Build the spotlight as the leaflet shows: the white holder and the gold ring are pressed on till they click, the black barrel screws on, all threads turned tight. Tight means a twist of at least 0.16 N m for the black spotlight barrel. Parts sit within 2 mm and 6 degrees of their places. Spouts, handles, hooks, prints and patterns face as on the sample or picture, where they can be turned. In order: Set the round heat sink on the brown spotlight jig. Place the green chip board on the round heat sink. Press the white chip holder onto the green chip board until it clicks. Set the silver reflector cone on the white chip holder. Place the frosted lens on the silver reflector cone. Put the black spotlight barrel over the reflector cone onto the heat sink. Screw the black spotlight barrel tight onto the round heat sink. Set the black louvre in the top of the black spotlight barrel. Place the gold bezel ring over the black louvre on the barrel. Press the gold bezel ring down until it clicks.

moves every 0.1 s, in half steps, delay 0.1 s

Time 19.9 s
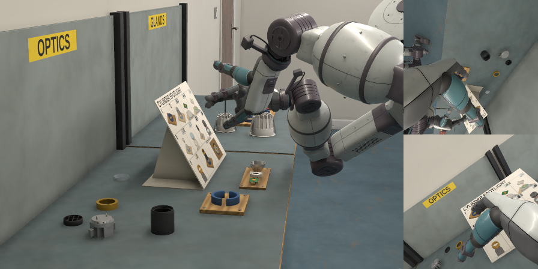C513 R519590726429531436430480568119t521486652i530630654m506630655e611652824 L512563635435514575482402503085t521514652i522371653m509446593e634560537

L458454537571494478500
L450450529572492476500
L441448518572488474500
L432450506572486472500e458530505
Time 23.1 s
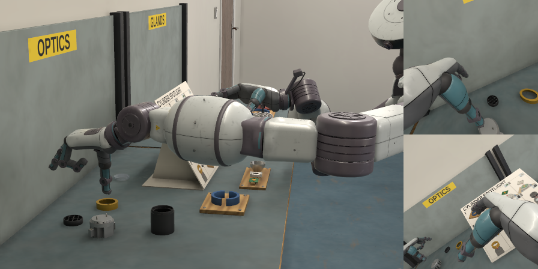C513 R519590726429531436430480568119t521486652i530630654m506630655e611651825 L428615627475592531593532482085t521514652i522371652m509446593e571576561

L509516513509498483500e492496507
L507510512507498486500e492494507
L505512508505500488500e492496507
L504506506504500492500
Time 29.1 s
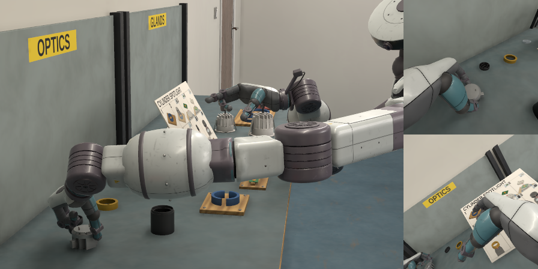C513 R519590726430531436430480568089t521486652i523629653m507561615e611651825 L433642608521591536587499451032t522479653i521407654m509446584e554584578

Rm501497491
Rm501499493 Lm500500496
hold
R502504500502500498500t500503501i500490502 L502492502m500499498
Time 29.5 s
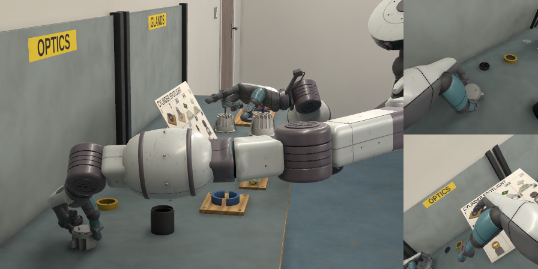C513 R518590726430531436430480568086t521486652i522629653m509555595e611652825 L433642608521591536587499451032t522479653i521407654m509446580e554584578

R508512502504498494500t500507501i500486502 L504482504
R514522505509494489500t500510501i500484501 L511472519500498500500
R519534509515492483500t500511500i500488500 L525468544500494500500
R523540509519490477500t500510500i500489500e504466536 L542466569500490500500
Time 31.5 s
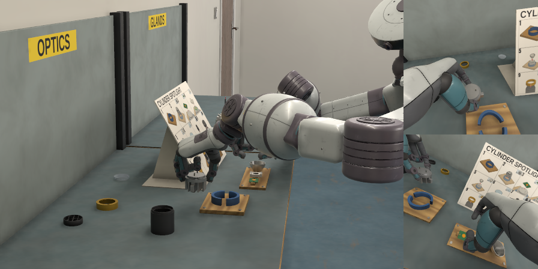C513 R538632732496599488402499518021t524529633i525586635m508555593e599621837 L498627675498591542600500504033t522479653i521407654m509445579e583576553

R504530500516492493500 L586514533500488498500e494496504
R502518500508496497500m501500500 L567516524500492498500e494494504
L541516517500496498500
L520514507500498498500
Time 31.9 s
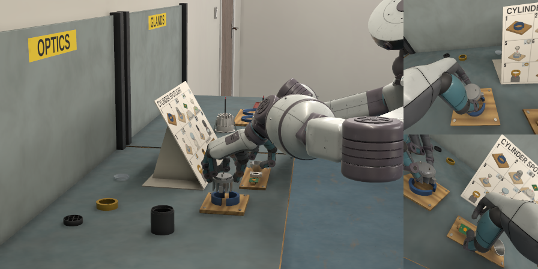C513 R540638733501600499401501513021t524530633i525587635m508555593e597620835 L515630682494591542599500513033t522479653i521407654m509445579e583576553

hold
L500502500
hold
R500500500
L500502500
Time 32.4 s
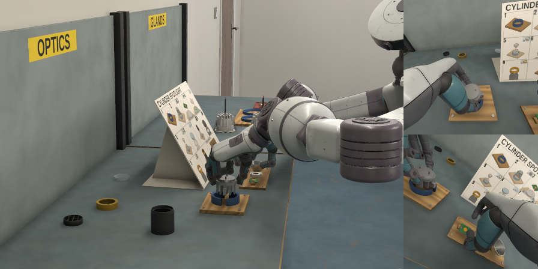C513 R540638732501600499401501513021t524530633i525587635m509555593e597620835 L516632682495591542599500513033t522479653i521407654m509445579e582576553

L498506498500502500500
L498512498
L498514500500502500500
L500516502
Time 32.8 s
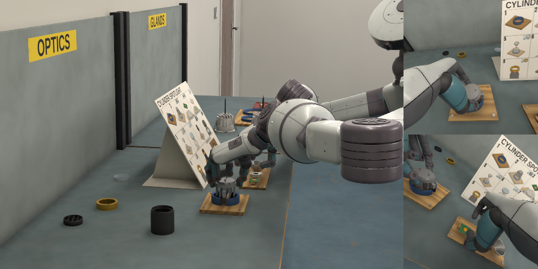C513 R540638732501600499401501513021t524530633i525587635m509555593e597620835 L516634682495591542599500512033t522479653i521407654m509445579e582577553

L500520500
L500520500
L500514500
L500508500
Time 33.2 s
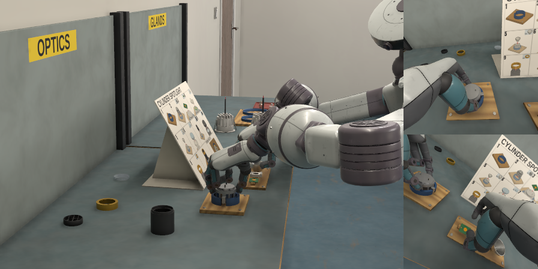C513 R540638732501600499401501513021t524530633i525587635m509555593e597620835 L516638682496591542599500512033t522479653i521407654m509445579e582578553

hold
hold
hold
R498514500 L500502500t501481497i502518497
R498528498 L500500500t500499500i500500501
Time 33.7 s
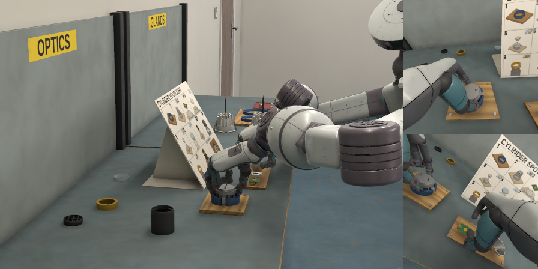C513 R540638732501600499401501513021t524530633i525587635m509555593e597620835 L516638682495591542599500512033t522479653i522407654m509445579e582578553

R500538498 Lt500501500i500499500
R500542500t500501500i500498500e514516505
R500534500t500505500i500495500 Lt501500500i500500499
R500520500 L500500500t501500500i500499500
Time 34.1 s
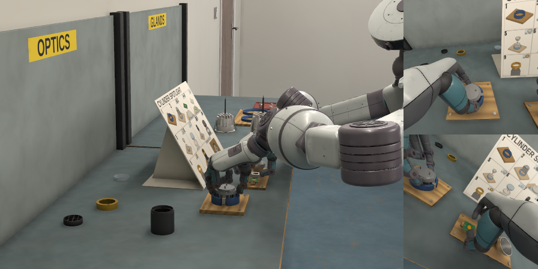C513 R539645732501600499401501513021t524530633i525587635m509555593e599624835 L516638682495591542599500512036t521481654i522405655m509445579e582578553

Ri501495500 L500492500t501504500i500495500m500500501
Ri501495500 L500480500t500508499i500491500m500501507
Rt500501500i501495500 L500466500t500510499i500489500m500500507
Rt500501500i500495500 L498454498t500507500i500493500m500500507
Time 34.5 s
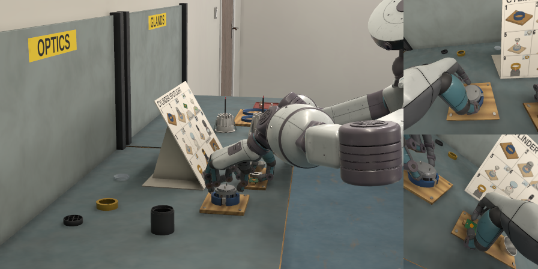C513 R539648732501600499401501513013t524535633i526581635m509555593e600625835 L516636682495591542599500512041t522485653i521401655m509445580e582578553

Rt500503500i500495500 L487442485500496500500t500502500m500500507
Rt500501500i500498500 L474434468502490500500m500500506
Rt500501499i500499499m500500499 L459432451504486502500m500500505
Rt501502498i501497498m500499496 L449438443506482502500
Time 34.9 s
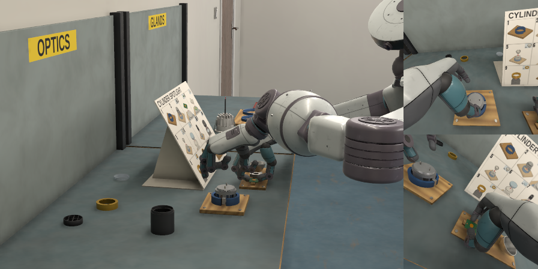C513 R539648732501600499401501513010t524535634i526577636m509555593e600625835 L513624679494590542599500515051t522491653i521394655m509446590e584576552

R500502500 L444442436506480500500
Rt501503499i501496499m500500496 L442446436506480502500
Rt500503499m500500496 L440448434506480502500
Rm500500496 L440450434506478502500
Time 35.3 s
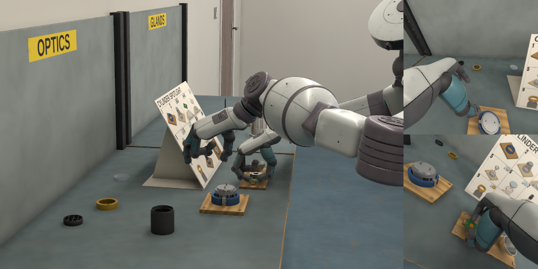C513 R540648732501600499401501513009t525536633i527577635m509554589e600625835 L501611665486588545596500529050t521490653i521394655m509445592e591576548

Rm500500496 L440452434506480504500
L440456436506482504500
Rm500500496 L442462440504484504500
Re500500500 L447468449504486504500e502490500
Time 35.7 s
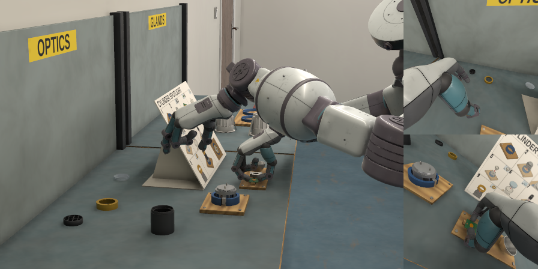C513 R540648732501600499401501513010t524536633i527577636m509554584e600625835 L488600651478586547590500543050t521490653i521394655m509445592e594575547

L460480463502490502500
L471488476502494502500
L487498489
L496502498
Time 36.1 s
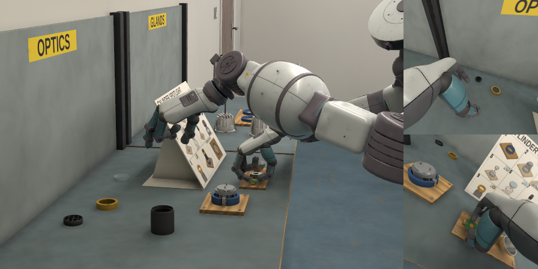C513 R540648732500600499401501513009t524536633i527577635m509554581e600625835 L479595642474584547587500549050t522490653i521394655m509445592e593574547

hold
hold
R500498500
R500492500
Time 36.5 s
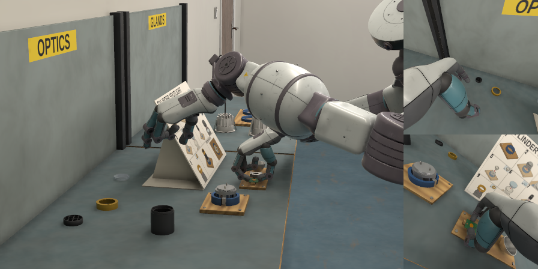C513 R540648732501600499401501513009t524536633i527577636m509554581e600625835 L478595642473584547587500549050t521490653i521394655m509445592e593574547

R500486500
R498480498
R493472488
R488466475
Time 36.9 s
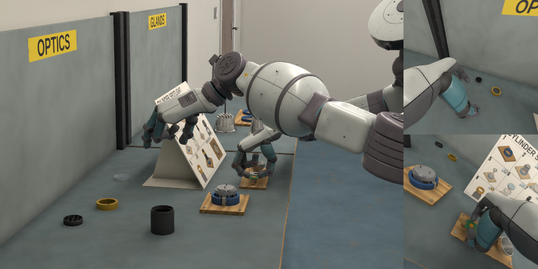C513 R539644732501600499401501513009t524536633i527577636m509554581e599624835 L478595642473584547587500549050t521490653i521394655m509445592e593574547

R479466455e448468461
R470470436500502500500e433444452
R461472419e425426443
R457476413500502500500e426430431
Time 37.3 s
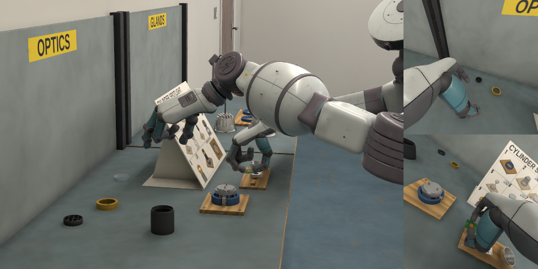C513 R534637721501600499401501514009t524536633i527577636m509554581e589617827 L478595642473584546587500549050t522490653i521394655m509445592e593574547

R458480409500504500500e433448422
R458486409e439436422
R457490411500502502500e446414430
R459492417e456434431
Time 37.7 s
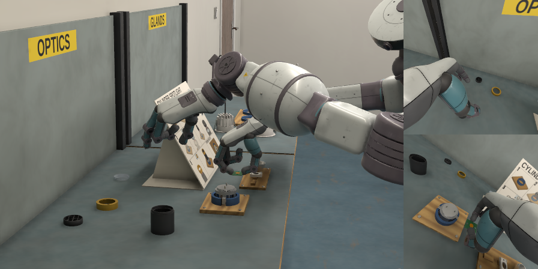C513 R524634701501600500401501516009t524536633i527577636m509554581e573602811 L478595642473584546587500549050t522490653i521394655m509445592e593574547

R466496430e468474436
R475504446498502500500e479498449
R482506467
R489506481
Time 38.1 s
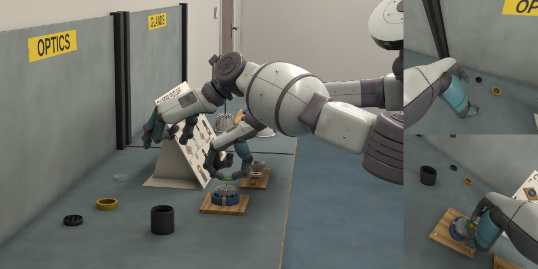C513 R518633687501600500402501518009t524536633i527577636m509554581e566593796 L478595642473584547587500549050t522490653i521394655m509445592e593574547

R497506492
hold
hold
hold
R500504502
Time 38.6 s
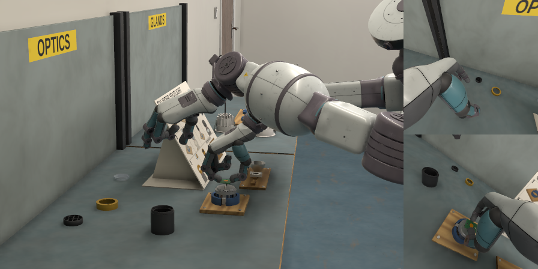C513 R517634685501600499402501518009t524536633i527577636m509554581e565594794 L478595642473584547587500549050t522490653i521394655m509445592e593574547

R500510502
R500514500
R500514500
R500512500
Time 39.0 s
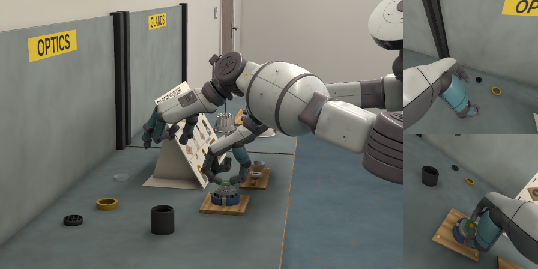C513 R517636685501600499402501518009t524536633i527577636m509554581e565595794 L478595642473584547587500549050t522490653i521394655m509445592e593574547

R500510500
R500506500
hold
hold
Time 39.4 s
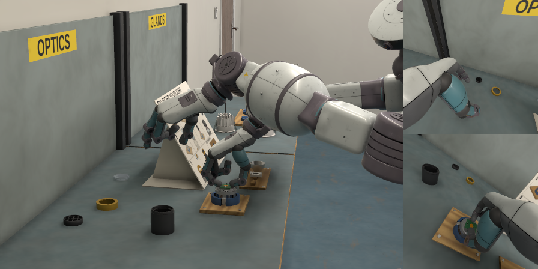C513 R517638685501600499402501518009t524536633i527577635m509554581e565596794 L478595642473584547587500549050t522490653i521394655m509445592e593574547

Rt500502499i500498499m500501500
R500500500t500501500i500499500m500500499
Rt500499500i500501500m500499500
R500498500m500499500
R500488500
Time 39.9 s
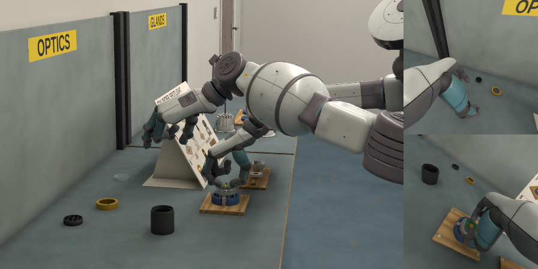C513 R517638685501600499402501518010t524535634i527577635m509554581e565596794 L478595642473584547587500549050t522490653i521394655m509445592e593574547

R502478504t500499500i500501500
R511474521t500496500i499506500m500500505e505482522
R519474545500498500500t500493501i499509500m500500508e513482543
R529482574t500490501i498512500m500500508e529492576
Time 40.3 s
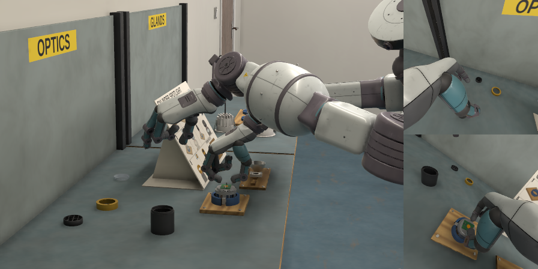C513 R518634687501600499402501517012t524534633i527579635m509554582e565594796 L478595642473584547587500549050t521490653i521394655m509445592e593574547

R538494591500496500500t499490504i498511501m500501507e542504593
R542502599500496500500t500494502e550504595
R542504599500496498500t500498500e558504600
R540504599500496498500t500501498e564504596
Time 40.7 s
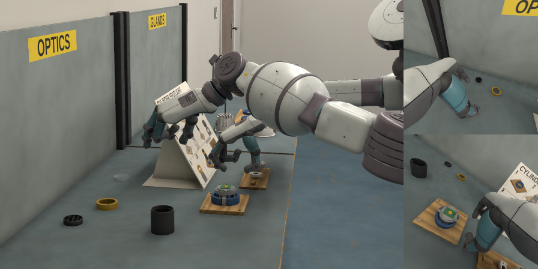C513 R525632705499600499401500515030t524522636i524592636m509554591e574594815 L478595642473584547587500549050t521490653i521394655m509445592e593574547

R540506599502496498500e570504597
R540510599502496500500e576504593
R540510597500496500500e583502587
R539512589m499500501e583504579
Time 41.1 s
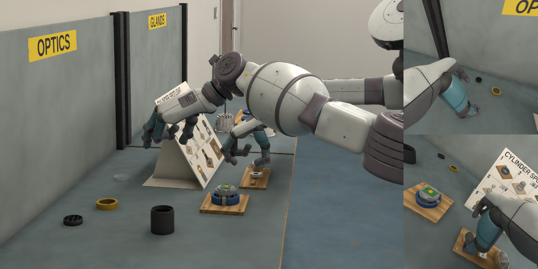C513 R534633727499600499401499512030t524523634i524593636m509554592e589595836 L478595642473584547587500549050t522490653i521394655m509445592e594574547

R533514578500498498500e578506567
R523514554e557504548
R512512531
R505508512
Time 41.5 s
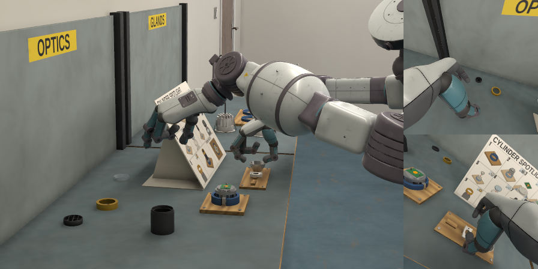C513 R541636743500600499400500510030t524523634i524593636m508554593e606596851 L478595642473584547587500549050t522490653i521394655m509445592e593574547

hold
hold
hold
R500512502
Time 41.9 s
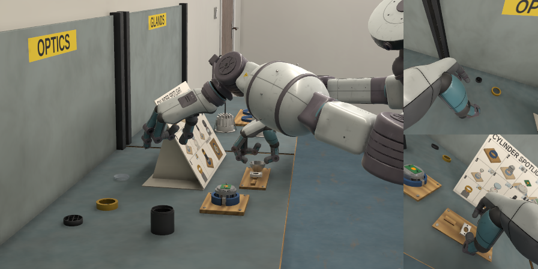C513 R542637745500600499401500510030t524523634i524593636m508554593e608596852 L478595642473584547587500549050t522490653i521394655m509445592e593574547

R500526502
R500538502
R500540502t500501499i500498499
R500532500t501505499i501495499
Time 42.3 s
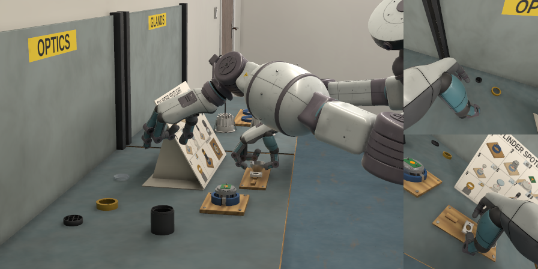C513 R542643745500600499401500510030t524523634i524593636m508554593e609599852 L478595642473584547587500549050t522490653i521394655m509445592e593574547

R500520500
hold
Rt500502500i501495500
R500500500t500503500i501495500
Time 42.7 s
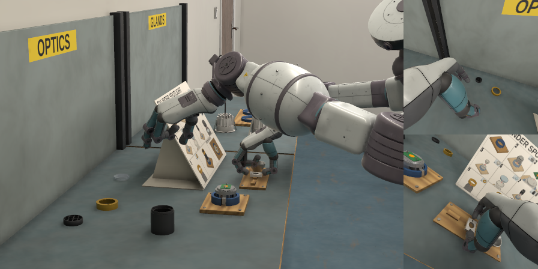C513 R542647745500600499401500510023t524528633i525588635m508554593e610602852 L478595642473584547587500549050t522490653i521394655m509445592e593574547

Rt500503500i501495500
Rt500503500i500495500
Rt500499500i500499500
Rt500502499i500497499m501500498
Ri500497498m501500496
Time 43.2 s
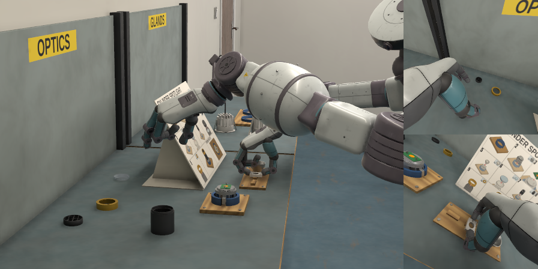C513 R542647745500600499401500510019t524529634i526583636m508554593e610602852 L478595642473584547587500549050t522490653i521394655m509445592e593574547

Rt500504498i500496498
R500496500i501495499m500500497e498490502
R500490500t500503499
R498484498500498500500t500503499i501494498
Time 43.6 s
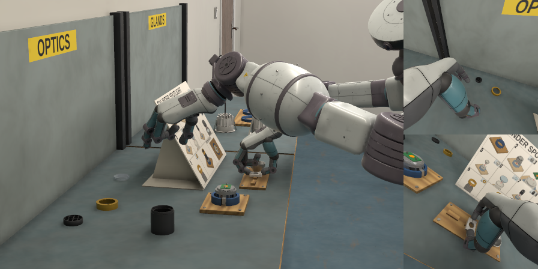C513 R542646746500600499401500510018t524531633i526584636m509554589e609602852 L478595642473584547587500549050t522490653i521394655m509445592e593574547

R496478494500496500500t500504499m500500499
R491478479500490500500i501493497
R486480465500480500500
R481480453500472500500t500506497m500500498
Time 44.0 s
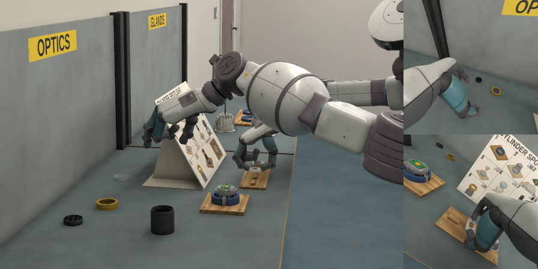C513 R541642742500600499400500504018t524531634i526583636m509554588e608599851 L478595642473584547587500549050t522490653i521394655m509445592e593574547

R477478446500468500500e469484478
R475480446500464500500t500507497i501491497e471482478
R477482446500462500500e473488480
R479486449498462500500e475492480
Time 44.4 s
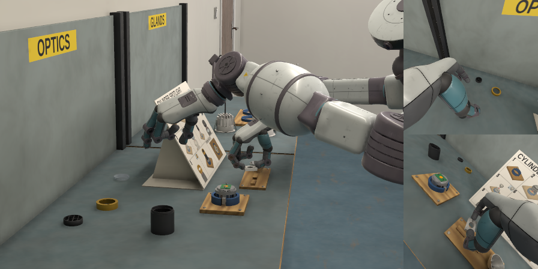C513 R536637731501600500402501479017t524531634i525583636m509554586e601596847 L478595642473584547587500549050t522490653i521394655m509445592e593574547

R479486451498462502500t501509497i502490496m500500498
R479486453498462502500
R479488453498462500500t501510496i502489495
R479488455500462500500t501511496i502487495m500500499
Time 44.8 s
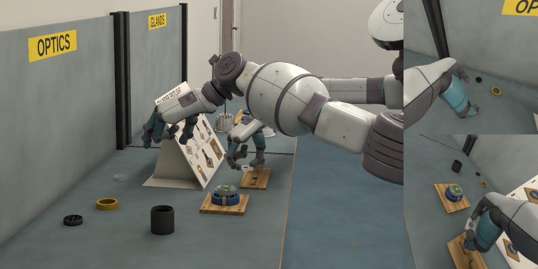C513 R531634720500600500412500452017t524531634i526583636m509554584e595595842 L478595642473584547587500549050t522490653i521394655m509445592e593574547

R481490455500462500500
R481490453498462500500t500513495i502486494m500500498e474492472
R481490453498464500500
R481490453498464500500
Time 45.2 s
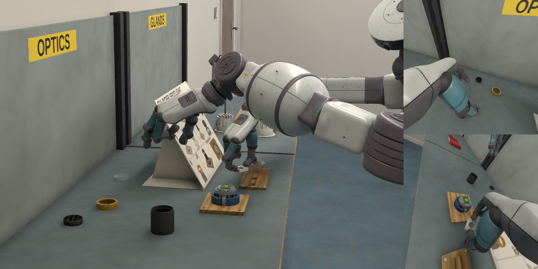C513 R527632710500600500430500429017t524531634i525583636m509555583e589593835 L478595642473584547587500549050t522490653i521394655m509445592e593574547

R479492451498462500500t501514494i503485493m500501499
R477492448500462500500
R477494446500462500500t502515494i503484493m500501499
R475496444498464502500
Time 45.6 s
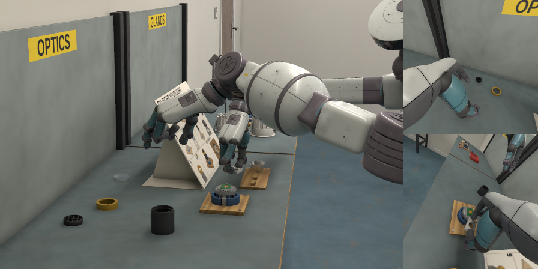C513 R522630699500600500453500412018t524531634i526583636m509555582e581593826 L478595642473584546587500549050t522490653i521394655m509445592e593574547

R475498444498466502500t502517493i503483492m500500499
R479504449500470500500e466502442
R483510455500476500500t501518493i503482492m500500498
R488512471500484500500
